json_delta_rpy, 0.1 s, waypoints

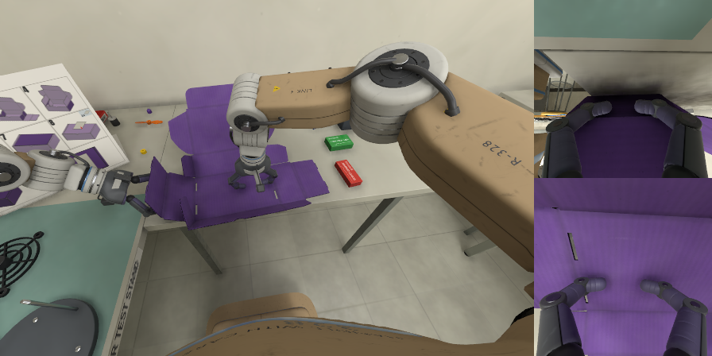R 464 -23 802, 16 2 -99, -8 100 1, 44, tips 0 -30 130, 0 30 130. L 439 210 828, 6 -75 -66, 100 8 0, 29, tips 0 23 130, 0 -23 131. Base. Head -9 50. Camera 104 -9 1274, 63 -10 -77, -15 -99 0

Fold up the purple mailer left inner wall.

{"right": {"position": {"x": -1.8, "y": 1.6, "z": -10.2}, "rotation": {"roll": -0.1, "pitch": 0.1, "yaw": 0.3}, "grip": 0.44, "thumb": {"thumb_x": 0.0, "thumb_y": 0.7, "thumb_z": 1.9}, "index": {"index_x": 0.0, "index_y": 11.0, "index_z": 7.0}}, "left": {"position": {"x": 2.4, "y": -25.2, "z": 21.9}, "rotation": {"roll": 0.2, "pitch": 0.1, "yaw": 0.2}, "grip": 0.24, "thumb": {"thumb_x": 0.0, "thumb_y": -0.5, "thumb_z": 1.4}, "index": {"index_x": 0.0, "index_y": -0.6, "index_z": 0.1}}, "base": {"forward": -0.1, "left": 0.6, "turn_left": 0.0}, "head": {"pan": 1.1, "tilt": -0.3}}
